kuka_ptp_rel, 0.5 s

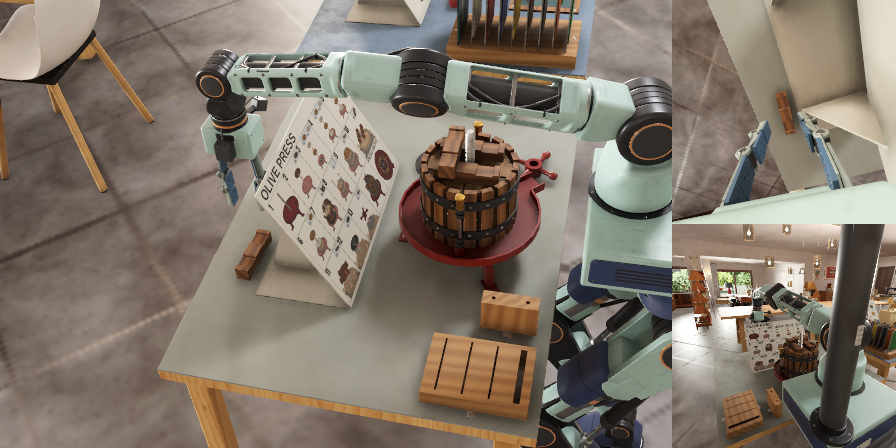R joints -13 73 -35 31 33 82 89, 729 49 152, 0 0 -100, -100 6 0, 50. Torso joints 317. Base. Camera 136 1194 1274, 25 -68 -69, -96 -26 -9

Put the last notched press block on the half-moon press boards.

PTP_REL {A1 -0.84, A2 5.86, A3 -2.68, A4 0.83, A5 4.48, A6 -5.12, A7 -1.12}
